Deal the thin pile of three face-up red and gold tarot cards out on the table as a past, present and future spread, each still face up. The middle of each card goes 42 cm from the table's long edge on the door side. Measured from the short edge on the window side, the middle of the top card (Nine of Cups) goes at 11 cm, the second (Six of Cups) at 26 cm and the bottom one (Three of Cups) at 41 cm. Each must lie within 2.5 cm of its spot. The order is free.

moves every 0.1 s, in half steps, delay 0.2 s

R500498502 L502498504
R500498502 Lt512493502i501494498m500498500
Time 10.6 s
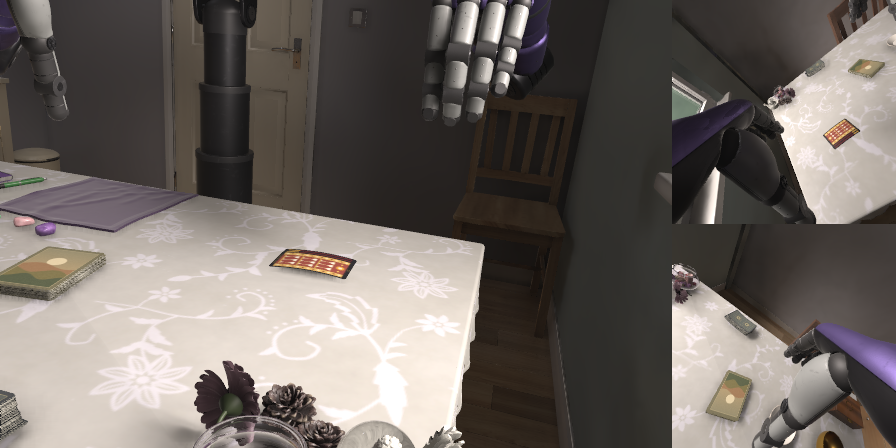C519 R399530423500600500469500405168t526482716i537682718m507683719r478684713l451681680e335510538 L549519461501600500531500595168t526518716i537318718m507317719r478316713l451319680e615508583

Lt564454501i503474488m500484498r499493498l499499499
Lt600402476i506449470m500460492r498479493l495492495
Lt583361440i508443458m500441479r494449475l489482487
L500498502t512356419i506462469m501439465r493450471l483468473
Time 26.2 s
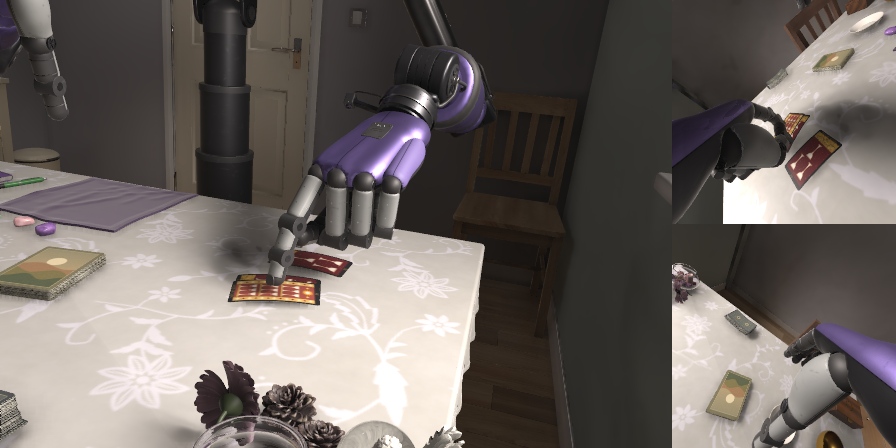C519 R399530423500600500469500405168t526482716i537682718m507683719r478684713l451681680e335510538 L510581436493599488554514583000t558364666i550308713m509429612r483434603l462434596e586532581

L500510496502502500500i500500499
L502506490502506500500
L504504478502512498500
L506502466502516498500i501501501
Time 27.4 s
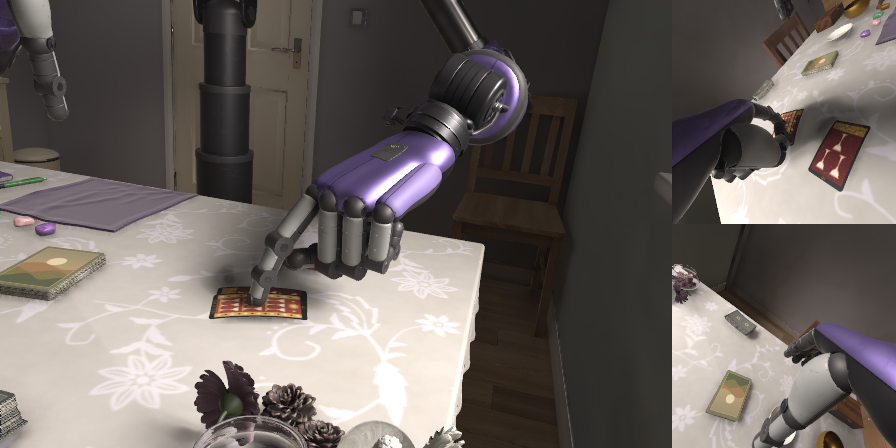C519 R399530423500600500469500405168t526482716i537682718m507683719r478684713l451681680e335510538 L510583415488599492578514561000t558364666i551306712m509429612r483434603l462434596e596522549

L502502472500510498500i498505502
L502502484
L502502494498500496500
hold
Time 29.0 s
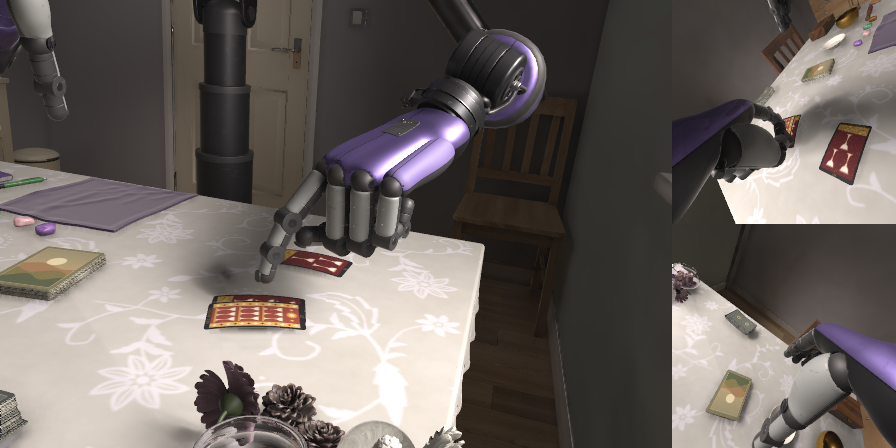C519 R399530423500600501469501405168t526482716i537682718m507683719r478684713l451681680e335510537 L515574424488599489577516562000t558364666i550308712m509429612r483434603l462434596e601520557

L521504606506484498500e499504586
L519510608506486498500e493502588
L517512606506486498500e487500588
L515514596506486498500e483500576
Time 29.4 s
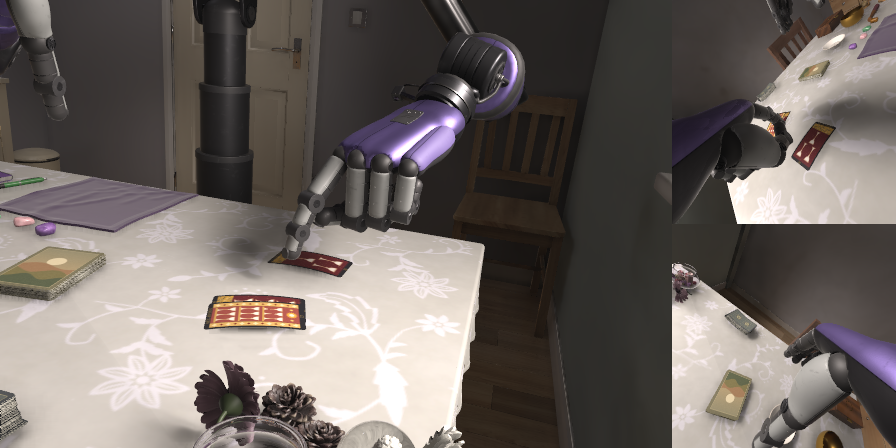C519 R399530423500600501469501405168t526482716i537682718m507683719r478684713l451681680e335509537 L519574444489599488569517570000t558364666i550308712m509429612r483434603l462434596e601521585

L515514582506488498500e483500560
L509512560506494498500e488504530
L506508538506498498500e492506502
L502504518e498510476
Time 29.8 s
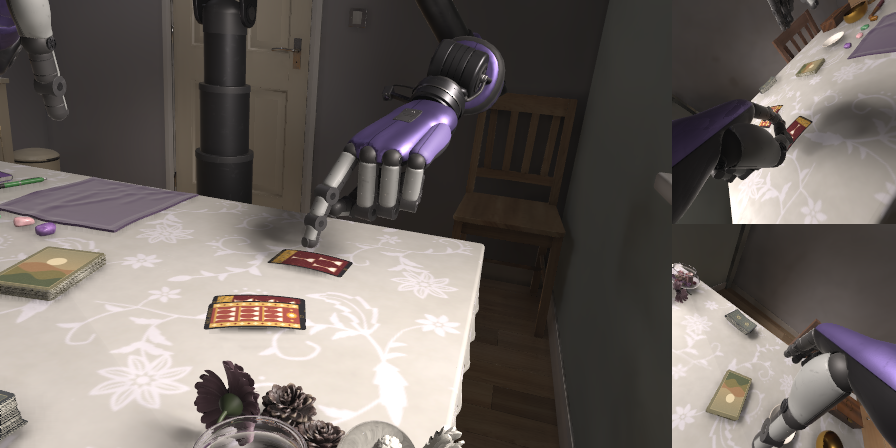C519 R399530423500600501469500405168t526482716i537682718m507683719r478684713l451681680e335510537 L522576461490599487562516577000t558364666i550308712m509429612r483434603l462434596e596519608

L502502506504500498500e502512464
hold
hold
hold
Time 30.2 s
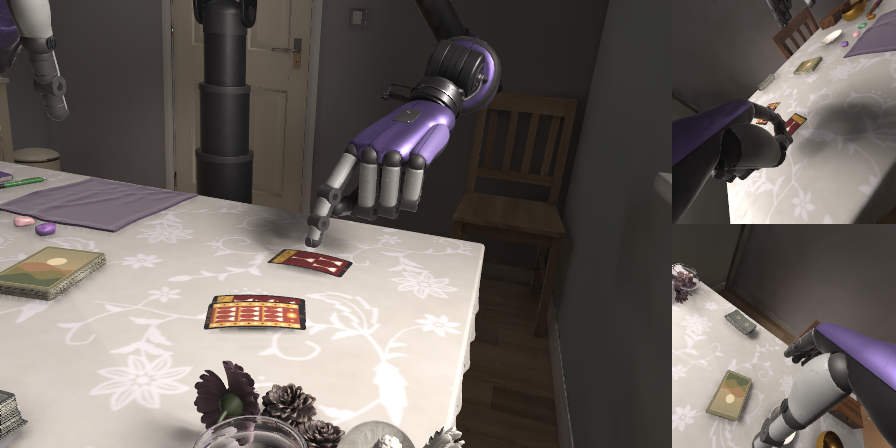C519 R399530423500600500469500405168t526482716i537682718m507683719r478684713l451681680e335510538 L523577463491599488561514578000t558364666i550308712m509429612r483434603l462434596e596519609

hold
L500500504
L500502504
hold
hold
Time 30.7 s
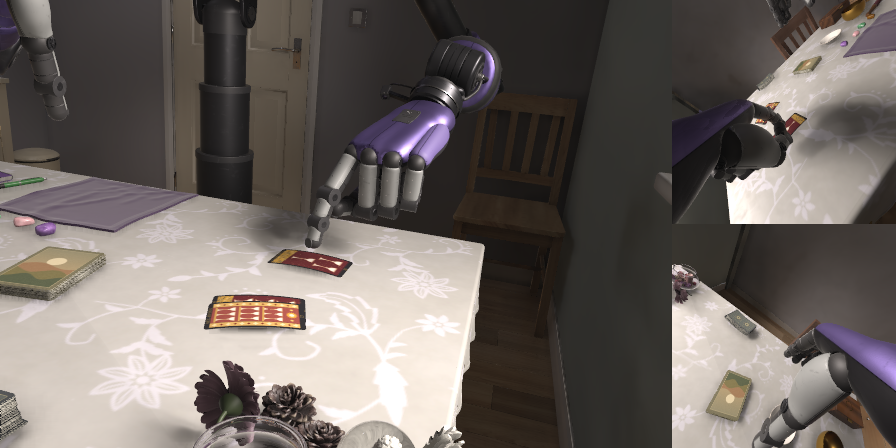C519 R399530423500600500469500405168t526482716i537682718m507683719r478684713l451681680e335510537 L523577463491599489561514578000t558364666i550308712m509429612r483434603l462434596e597519609

L500498502
hold
L502502504
L504508506
L506514506
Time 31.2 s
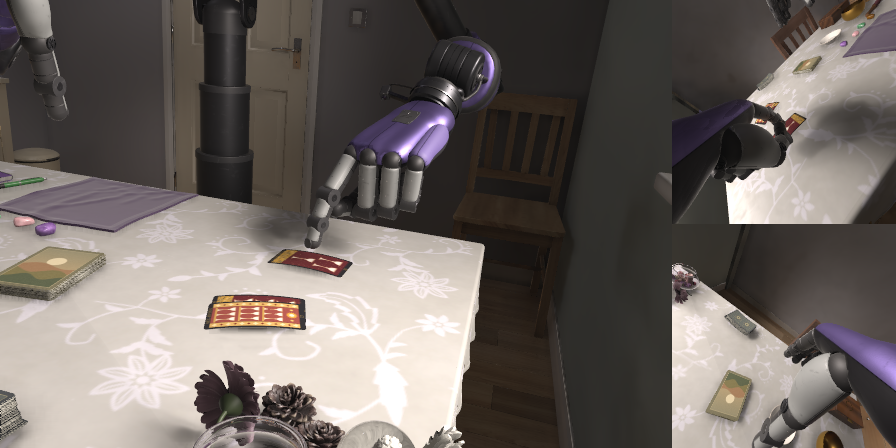C519 R399530423500600500469500405168t526482716i537682718m507683719r478684713l451681680e335510537 L523578463492599489561514578000t558364666i550308712m509429612r483434603l462434596e597519609

L506522506
L506524506
L504518504
L498508504
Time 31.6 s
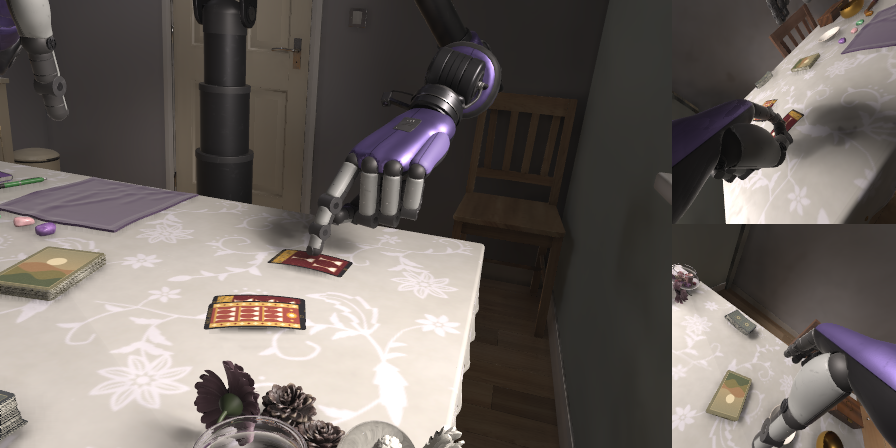C519 R399530423500600500469500405168t526482716i537682718m507683719r478684713l451681680e335510538 L524582464491599489561514578000t558364666i550307712m509429612r483434603l462434596e596518610

L492504504
L480504504
L464502506i500502501
L446502509i501503501
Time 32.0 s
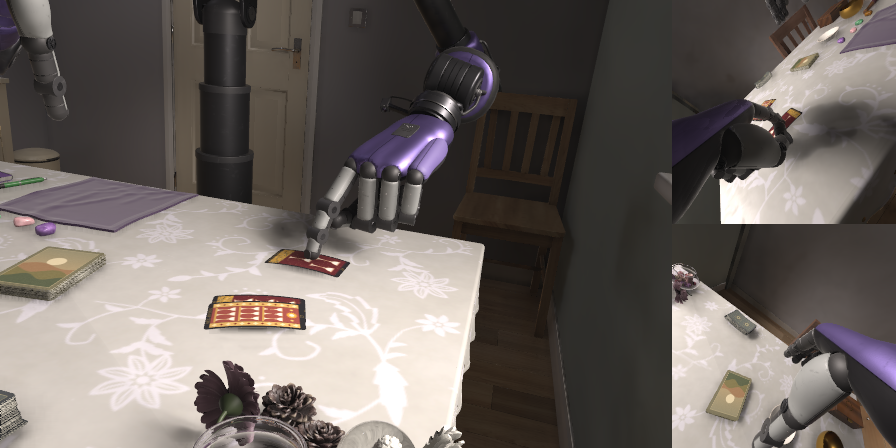C519 R399530423500600500469500405168t526482716i537682718m507683719r478684713l451681680e335510538 L521583464490599488561515578000t558364666i550306711m509429612r483434603l462434596e595519611

L434502511e450548465
L426502511i501504501e442552463
L424502509i501503501e442552459
L422502503e442552451
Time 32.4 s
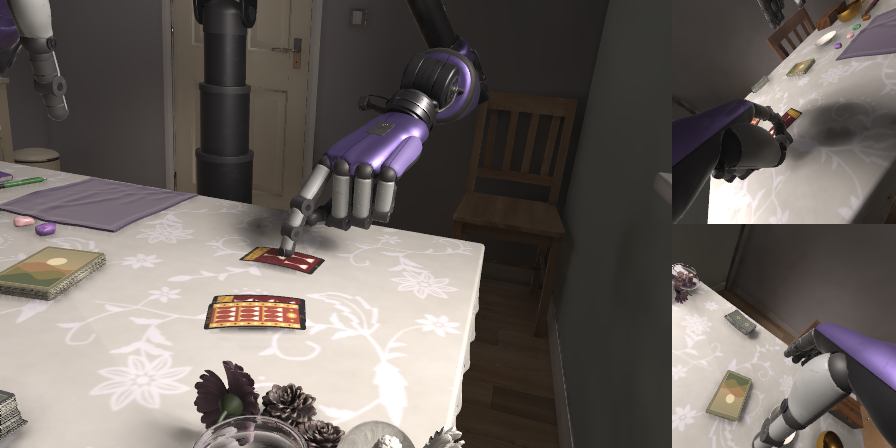C519 R399530423500600500468500405168t526482716i537682718m507683719r478684713l451681680e335510537 L509583466491599488561515578000t558364666i550307712m509429612r483434603l462434596e586526611

L422502495e441552441
L424502485i501502502e441550431
L428502477e441550423
L434504467e443548415
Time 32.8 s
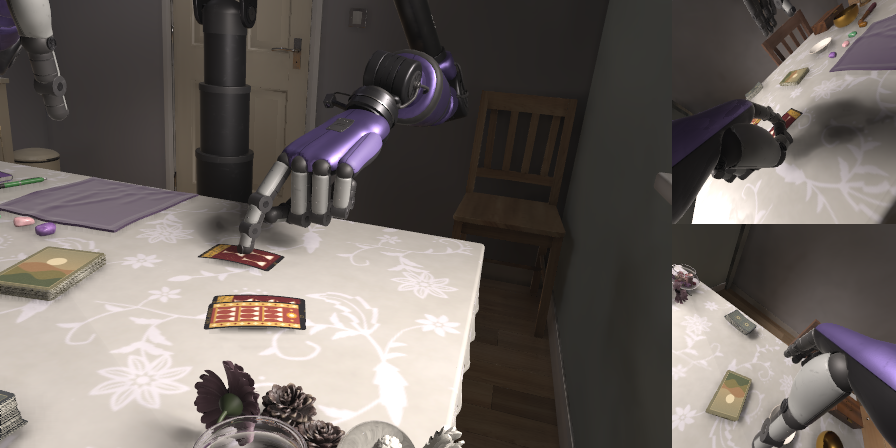C519 R399530423500600500468500405168t526482716i537682718m507683719r478684713l451681680e335510538 L492583464491599488561515578000t558364666i550308712m509429612r483434603l462434596e574534606

L438504457i501501500e443544409
L448504453i501500500
L458504456i500501500
L472502464
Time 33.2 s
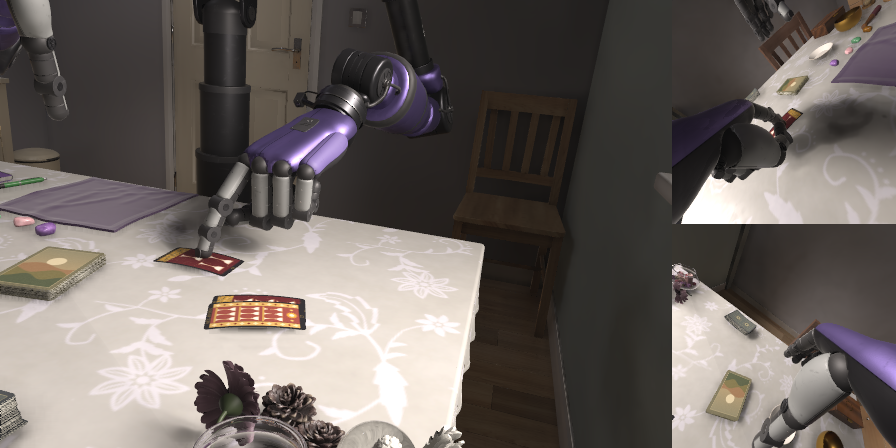C519 R399530423500600500468500405168t526482716i537682718m507683719r478684713l451681680e335510538 L479583456491599488561515578000t558364666i551307712m509429612r483434603l462434596e564541594

L484502476
L492504486i499502500
hold
hold
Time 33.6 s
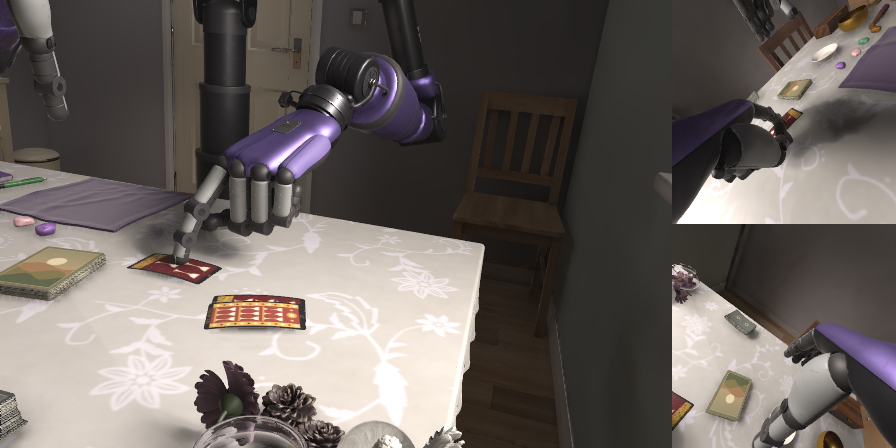C519 R399530423500600500469500405168t526482716i537682718m507683719r478684713l451681680e335510538 L475583450490599489562515577000t558364666i551308712m509429612r483434603l462434596e561544587

hold
L502502494i499501501
L500502484
L498502466
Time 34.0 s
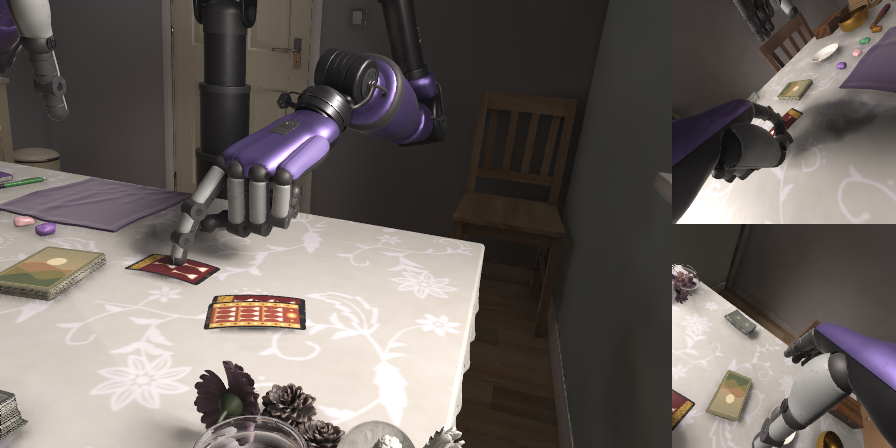C519 R399530423500600500469500405168t526482716i537682718m507683719r478684713l451681680e335510538 L474583448490599488561515577000t558364666i551308712m509429612r483434603l462434596e560544586

L496502452
L497502446e471514418
L497502448e469512424
L498502460i498501501
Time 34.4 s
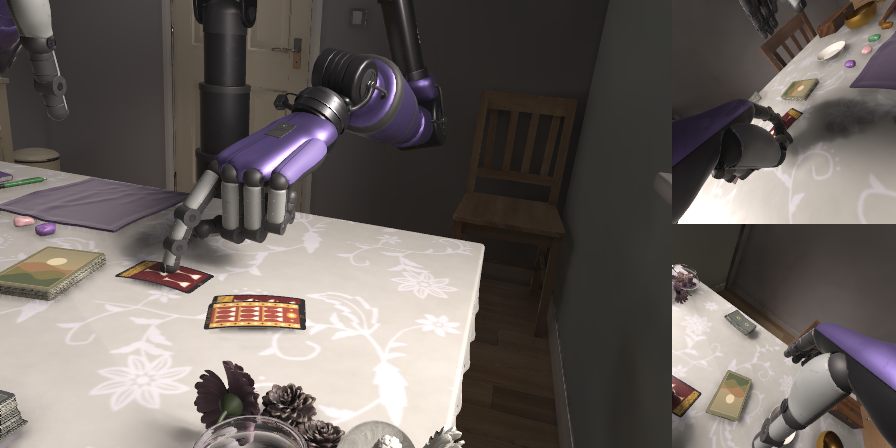C519 R399530423500600500468500405168t526482716i537682718m507683719r478684713l451681680e335510538 L473583438490599489562515577000t558364666i551308712m509429612r483434603l462434596e558545577

L500502476
L502496490
L502484498
L502466500i500502500
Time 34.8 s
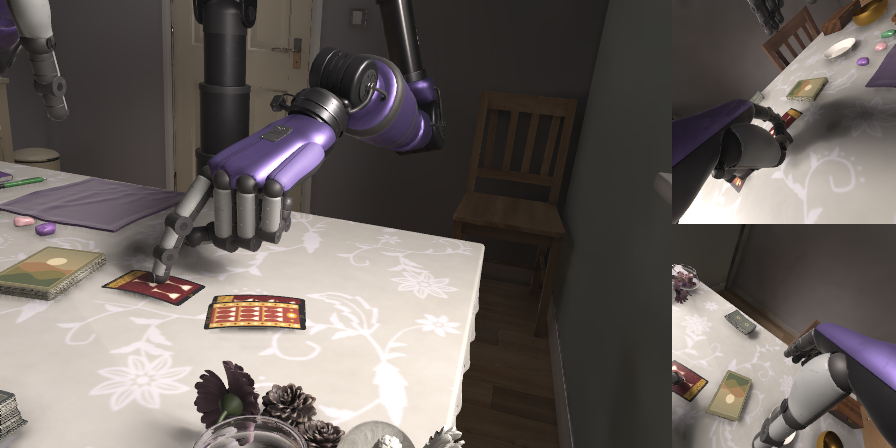C519 R399530423500600500469500405168t526482716i537682718m507683719r478684713l451681680e335510538 L473582434490599489562515577000t558364666i550307713m509429612r483434603l462434596e557546571

L500450502
L500442502i501499499
L500444502
L502458500
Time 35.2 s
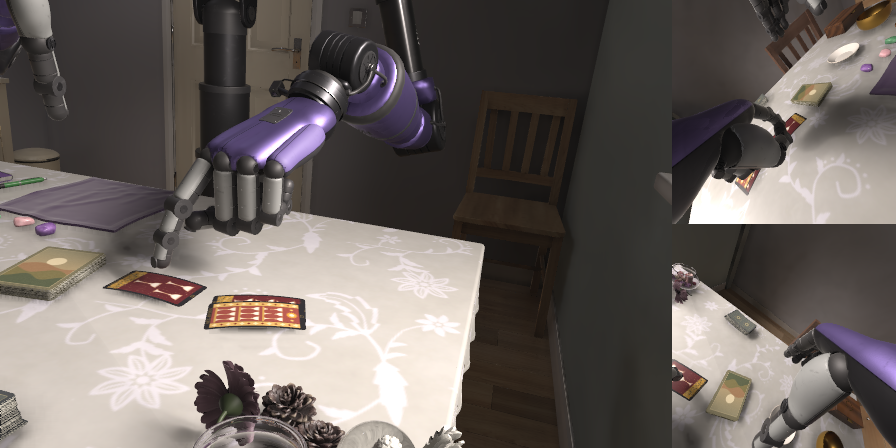C519 R399530423500600500469500405168t526482716i537682718m507683719r478684713l451681680e335510537 L473573434491599488561515578000t558364666i550309713m509429612r483434603l462434596e557546568

L502472500e484502460
L502486500
hold
hold
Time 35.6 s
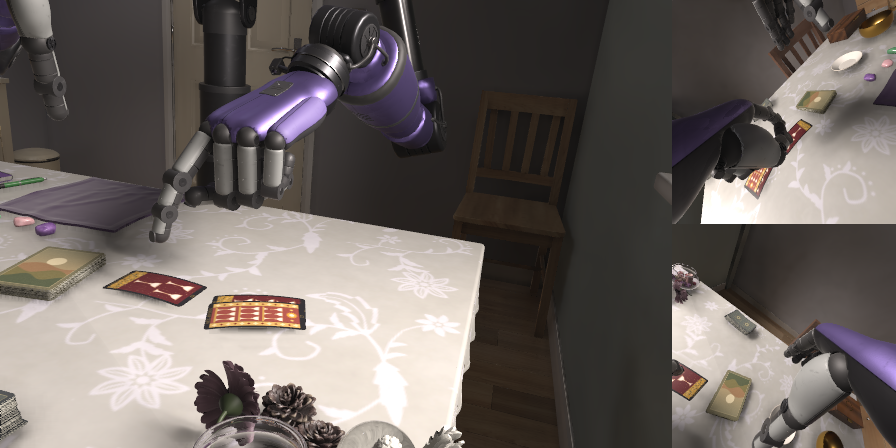C519 R399530423500600500469500405168t526482716i537682718m507683719r478684713l451681680e335510538 L473567434491599489561514578000t558364666i550308712m509429612r483434603l462434596e556546564

L500500502
hold
Lt499511513i496501501m500500501
Lt495544539i489504503m501499506r500499502
Lt483609554i483510505m501499510r500500503l501500502
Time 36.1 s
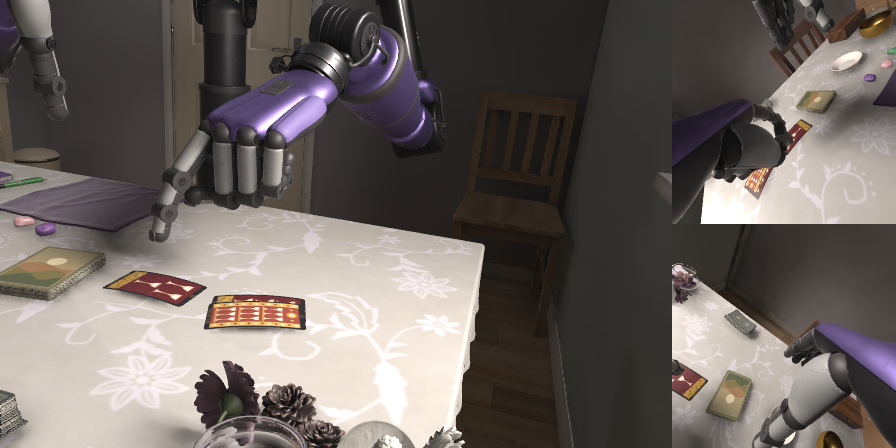C519 R399530423500600500469500405168t526482716i537682718m507683719r478684713l451681680e335510537 L473567434491599489561514578000t557371674i547308713m509429613r483434603l462434596e556546564

Lt479622537i485512505m501496514r500498508l502500503
Lt477599509i489507503m501495512l501498507
Lt484550494i494501500
Lt491522494r500499503l500498504
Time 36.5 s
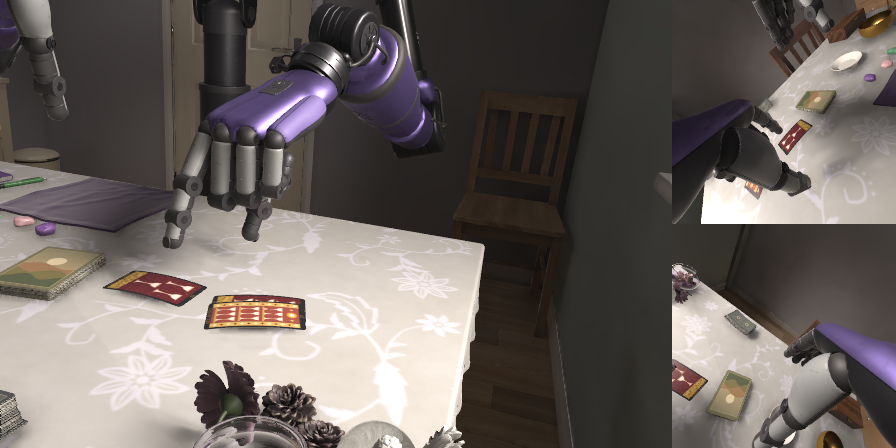C519 R399530423500600500469500405168t526482716i537682718m507683719r478684713l451681680e335510537 L473567434492599489561514578107t532505720i528319718m511425629r483432611l463433601e556546564

Ll501499502
Li500499500r500499502
Lr500499502
Lr500499502
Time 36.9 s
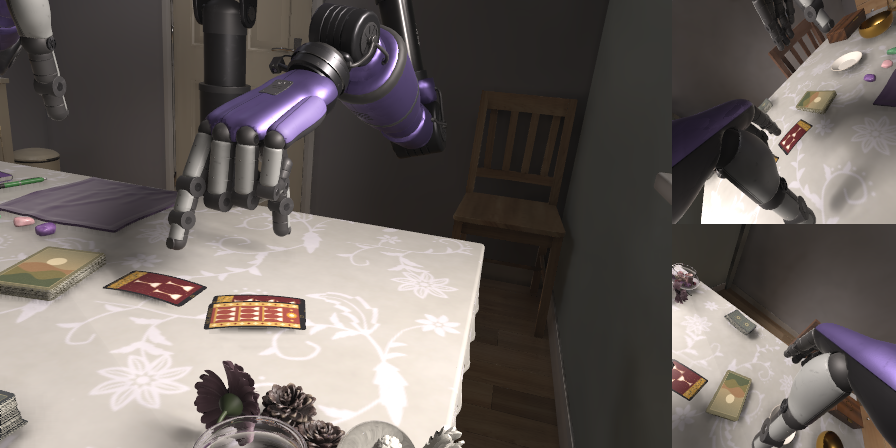C519 R399530423500600500469500405168t526482716i537682718m507683719r478684713l451681680e335510537 L473567434491599489561514578121t526518716i527318717m511424630r483431613l463432604e556546564

Lr500499502
hold
Lt500490502i500503501
L500498500500498500500t500482502i500511502
L502498498502496500500t500484501i500511502
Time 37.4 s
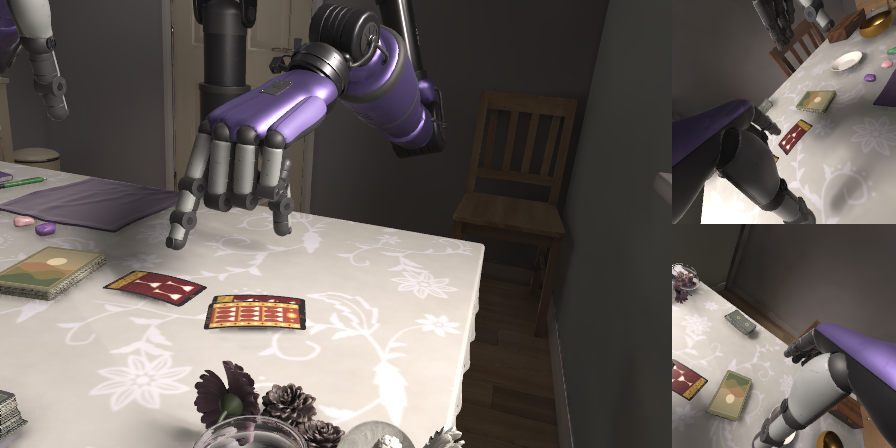C519 R399530423500600500469500405168t526482716i537682718m507683719r478684713l451681680e335510537 L473567434491599489561514578119t526516716i527318718m511424630r483430615l463432604e556546564

L504496494504494498500t500489500i500512500
L504496488506490498500t500489500i500511500
L504496482508486498500t500487500i500511500
L506496478508482498500t500487500i500512500
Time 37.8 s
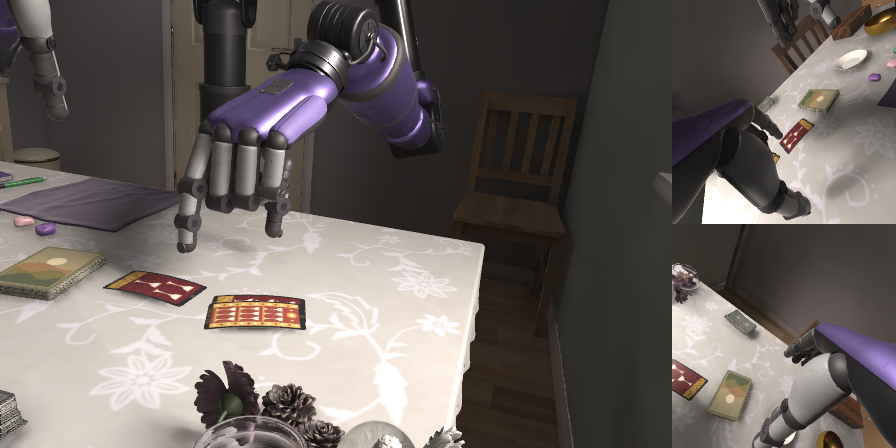C519 R399530423500600500469500405168t526482716i537682718m507683719r478684713l451681680e335510538 L474567432492599491557511581090t526496718i527336719m511424630r483430615l463432604e554546562

L506494474508480496500t500489500i500512500
L506492474510478496500t500490500i500511500
L506492472510478496500t500491500i500512500
L508494472510480494500t500491500i500512500
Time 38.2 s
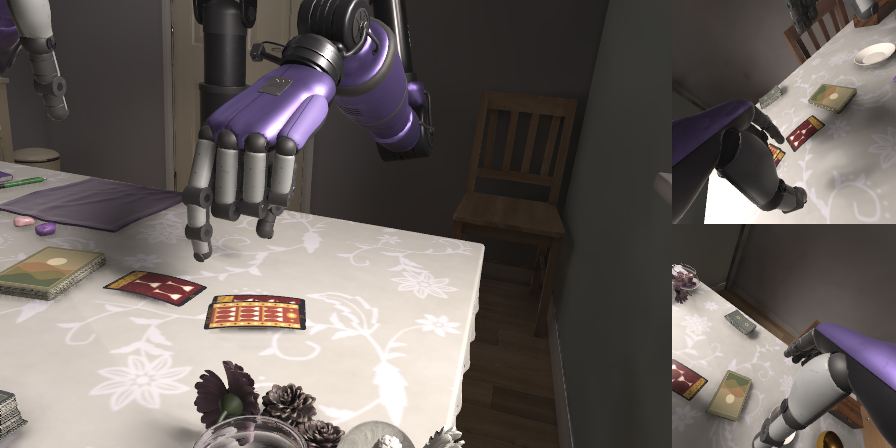C519 R399530423500600500468500405168t526482716i537682718m507683719r478684713l451681680e335510538 L475566427494600498544504589067t526480718i527351720m511424630r483430615l463432604e545547555

L506494472510480494500t500491500i500512500e473490432
L506492470510478496500t500491498i499512495e495482426
L508492470510478496500t500491492i500512488e489482428
L508494470510480496500t500492488i500507491e471488434
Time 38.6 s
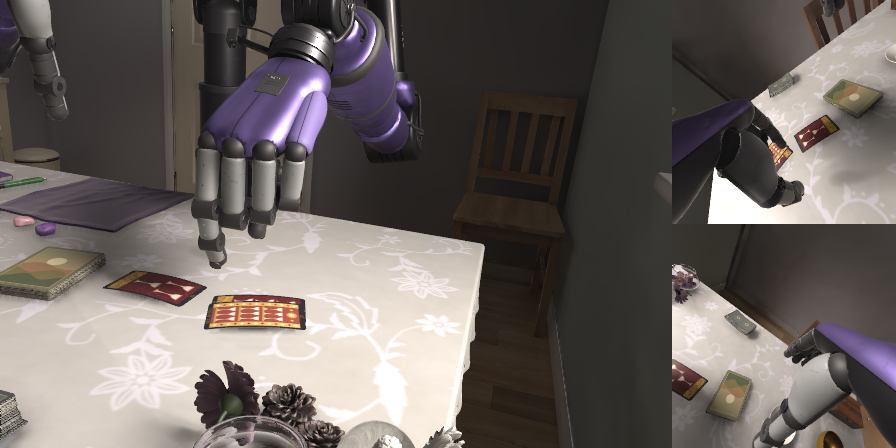C519 R398530423500600500469500405168t526482716i537682718m507683719r478684713l451681680e335510538 L476565421496600506529495596046t526469717i527368718m511424630r483430615l463432604e541546544

L508494470508480496500t501494488i501504491
L506494470508480496500t500500498i501503493
R502496502 L506492470510478496500t500499498e477478432
L506492468510478496500t500498497i499500500e497470424
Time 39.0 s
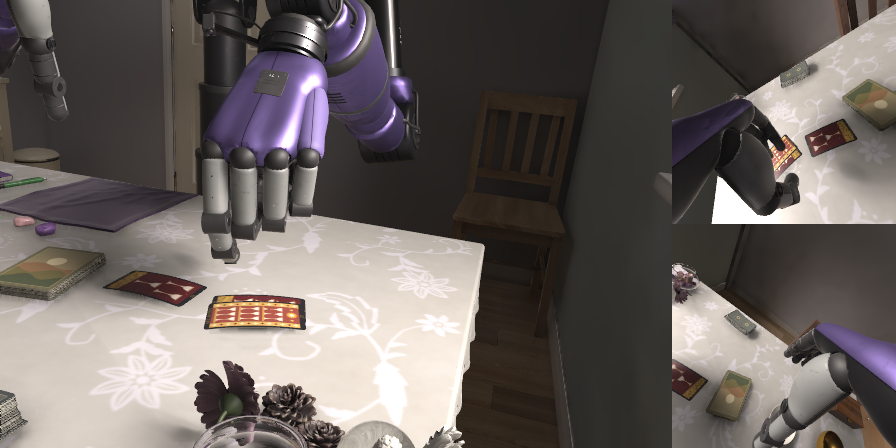C519 R399530423500600500468500405168t526482716i537682718m507683719r478684713l451681680e335510538 L478565414497599515511485598034t527461706i528378703m511424630r483430615l463432604e535544534

L508494466508480496500t501494496i500502502m500500498r499499498l500500498e491472428
L508496468508480496500t501499497i500501500m499500500r499499500l500500501e473476438
L508496470508482496500t500499501i501503498m500500499r500500499l500500499
L508498470506484496500t500497501i501505497m500500495r500499496l501499496
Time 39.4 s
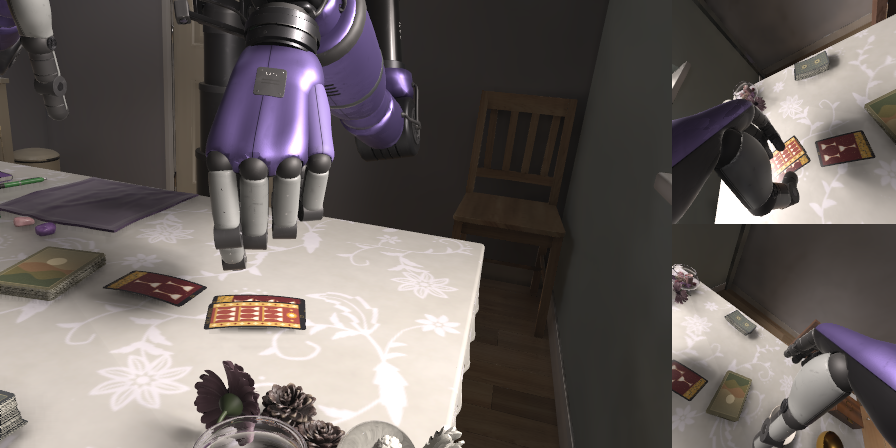C519 R399530423500600500468500405168t526482716i537682718m507683719r478684713l451681680e335510538 L480564407496597523494477597029t528457701i528380703m511424629r482430615l463432604e533539521

L510508470504486498500t500501500i500499499m500500501r500500501l501500500
L510516472502490498500t500502497
L510520476500494498500t500502498
L508520480498496498500l500500501
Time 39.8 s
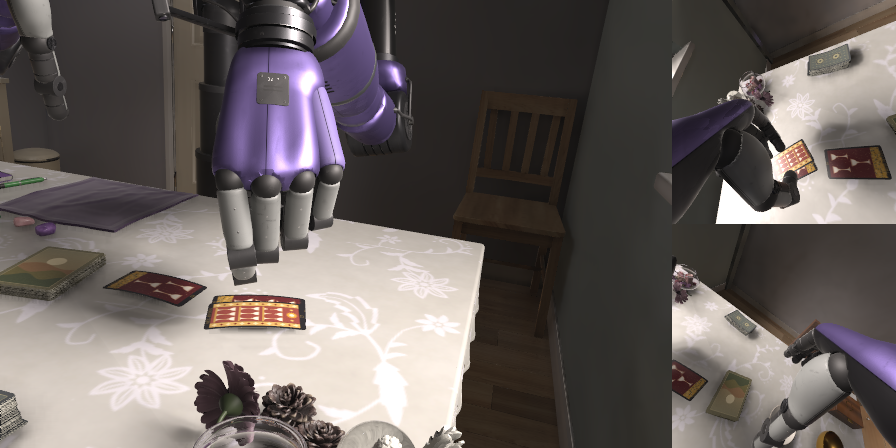C519 R399530423500600500468500405168t526482716i537682718m507683719r478684713l451681680e335510538 L482566401495596527485472595029t528457701i528380702m511424629r483430615l463432603e529536514

L508518486498498500500
L508516490
L506512492
L504510496
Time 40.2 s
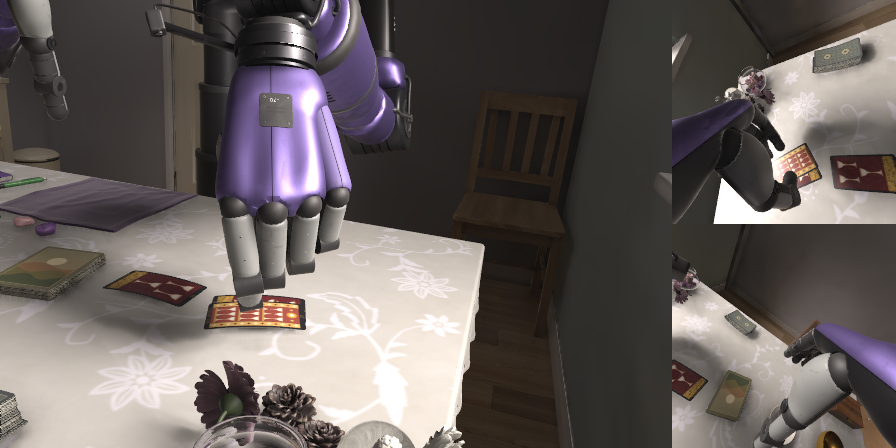C519 R399530423500600500469500405168t526482716i537682718m507683719r478684713l451681680e335510538 L484570397495596529483471594029t528457700i528379702m511424630r483430616l463432604e528535512

L502504498
hold
hold
hold
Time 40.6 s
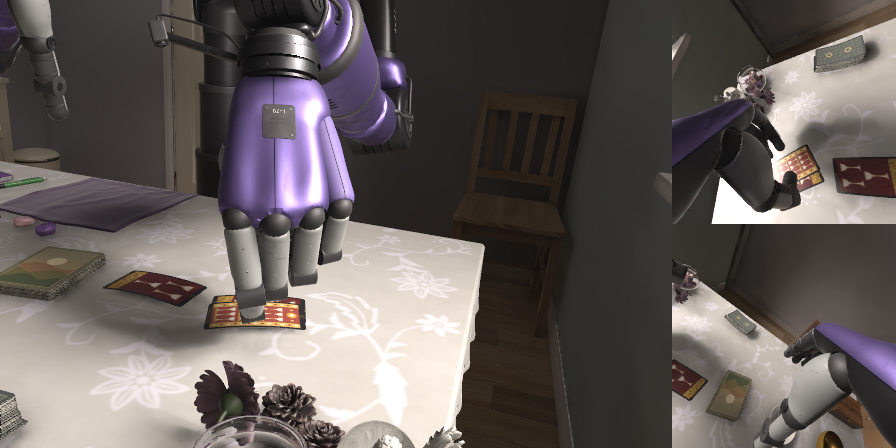C519 R399530423500600500469500405168t526482716i537682718m507683719r478684713l451681680e335510538 L484572396495596528483472594030t528457700i528379702m511424630r483430616l463432604e529535513

hold
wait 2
L500496502
hold
hold
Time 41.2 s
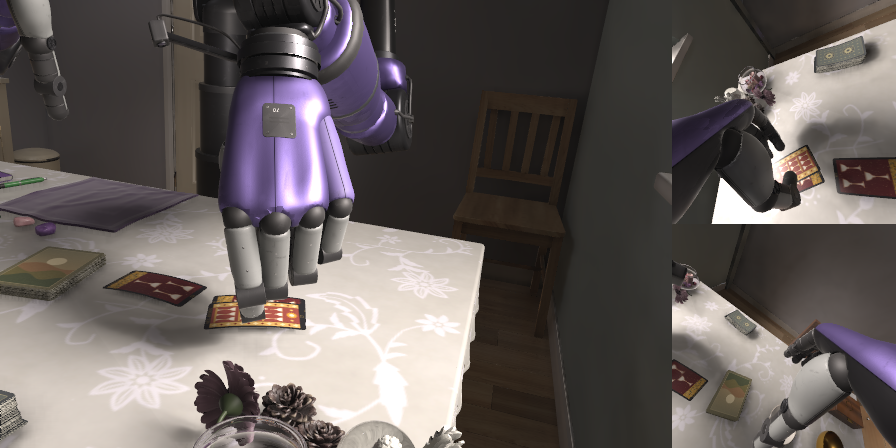C519 R399530423500600500469500405168t526482716i537682718m507683719r478684713l451681680e335510537 L484571396495596527483472595030t528457700i528379702m511424630r483430616l463432604e529535513

hold
L502504502
L500510502
L500520504
L498526506
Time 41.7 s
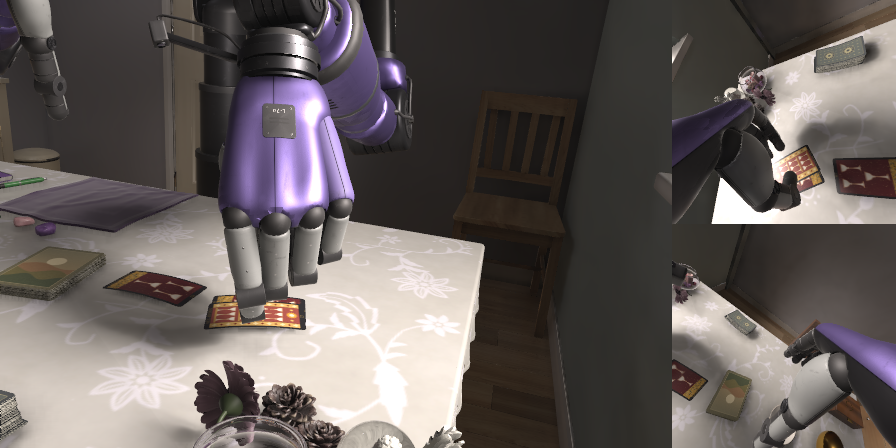C519 R399530423500600500469500405168t526482716i537682718m507683719r478684713l451681680e335510538 L484573396495596527483472595030t528457700i528379702m511424630r483430616l463432604e529536513

L500524506
L500516504
L500510506
L500508510
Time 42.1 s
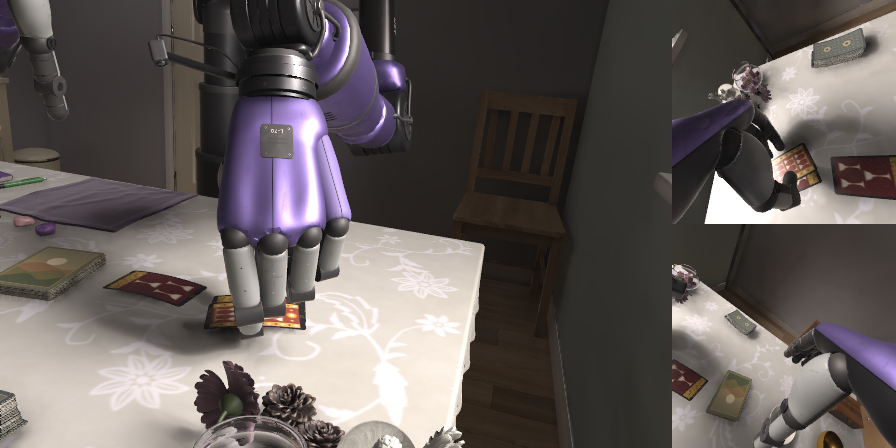C519 R399530423500600500469500405168t526482716i537682718m507683719r478684713l451681680e335510538 L484578396495596528483472595030t528457700i528379702m511424630r483430616l463432604e529537515

L500506510
L500502510
L500500512
L498500512i499499501
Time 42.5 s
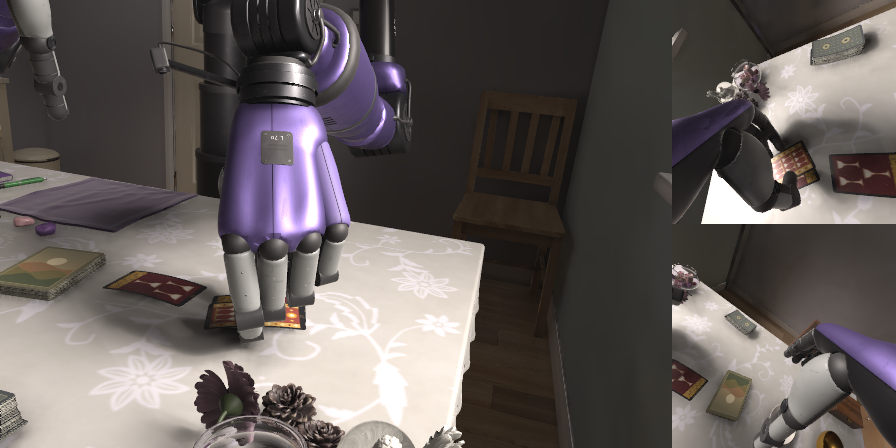C519 R399530423500600500469500405168t526482716i537682718m507683719r478684713l451681680e335510537 L483579398495596527483473595029t528457700i528379702m511424630r483430616l463432604e529538517

L498498510
L500496508
L500496506i500499500
L500494504
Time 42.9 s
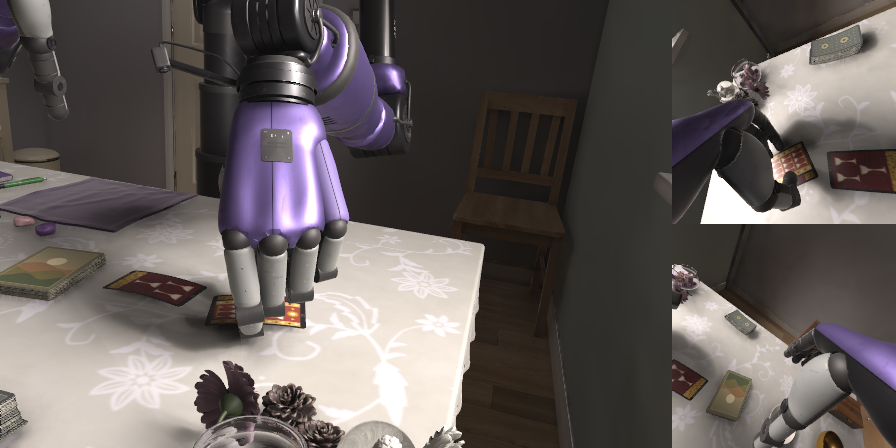C519 R399530423500600500469500405168t526482716i537682718m507683719r478684713l451681680e335510537 L483579399495596527483473595030t527457700i528378702m511424630r483430616l463432604e529538519

L500492504
L500492504i500501500
L500494506
L500494508
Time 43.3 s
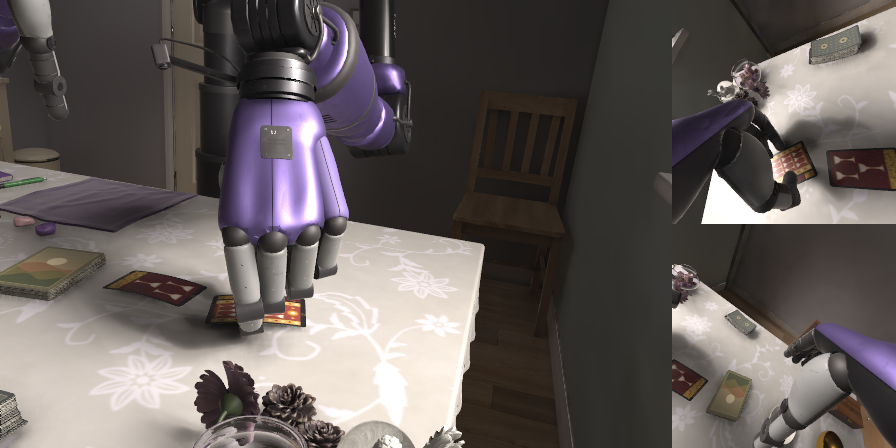C519 R399530423500600500469500405168t526482716i537682718m507683719r478684713l451681680e335510537 L483578400495596527483472595030t528457700i528378702m511424630r483430616l463432604e529538519

L500494514
L500494520
L498496526
L498498528
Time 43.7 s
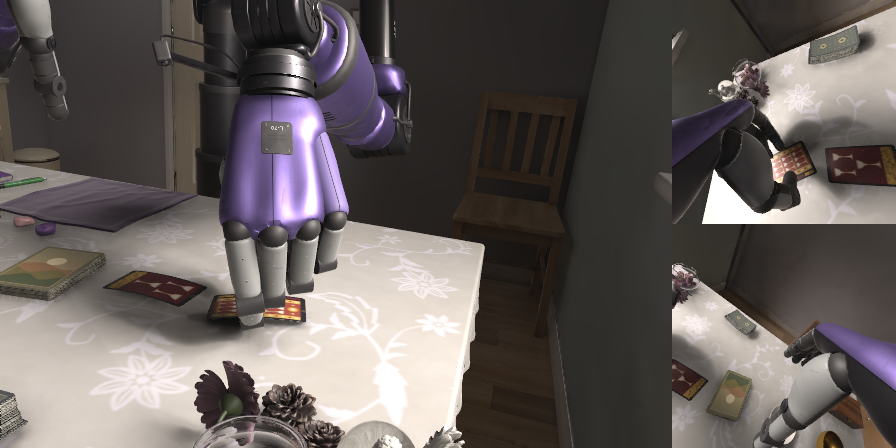C519 R399530423500600500469500405168t526482716i537682718m507683719r478684713l451681680e335510537 L483577403495596527483473595030t528457700i528378702m511424630r483430616l463432604e530539520

L496498530e504498496
L498498530e514496492
L498498526e518492488
L500498520e514490484
